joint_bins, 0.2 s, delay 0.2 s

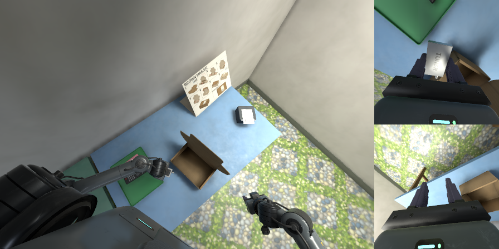R joints 5 61 -46 119 -56 -49 69, 292 -290 1009, 18 0 -98, -69 71 -13, 44. L joints -24 28 -29 110 -36 -73 -8, 184 169 924, 0 0 -100, 99 16 0, 49. Torso joints 704. Base. Camera 209 28 1811, 32 18 -93, 49 -87 0

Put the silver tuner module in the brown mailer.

128 128 128 128 128 128 128 120 153 105 131 104 111 117 112 116 128 128 128 128
